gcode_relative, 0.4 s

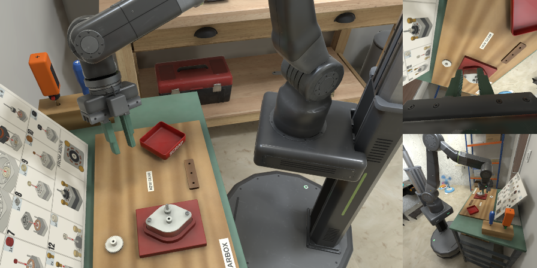R 445 341 1013, -25 32 -92, -61 -79 -11, 26. Base. Camera 178 780 1564, 15 -67 -73, -98 -22 0

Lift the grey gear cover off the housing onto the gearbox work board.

G91 G1 X-59.3 Y48.3 Z-20.2 A1.7 B5.9 C-14.8 S26.3
